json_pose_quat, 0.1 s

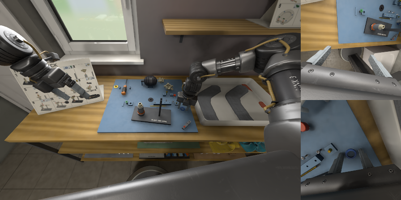R 489 -297 844, 0 0 -100, -50 -87 0, 45. L 450 245 1097, 0 -31 -95, -34 -89 29, 110. Base. Head -9 50. Camera 126 -12 1401, 64 -10 -76, -16 -99 0
{"right": {"position": [0.489, -0.297, 0.844], "rotation": [0.002, 0.966, -0.258, 0.001], "gripper": 0.045}, "left": {"position": [0.450, 0.245, 1.097], "rotation": [0.153, 0.973, -0.171, 0.028], "gripper": 0.110}, "base": [0.000, 0.000, 0.000], "head": [-0.163, 0.865]}

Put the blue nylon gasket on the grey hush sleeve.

{"right": {"gripper": 0.041}}
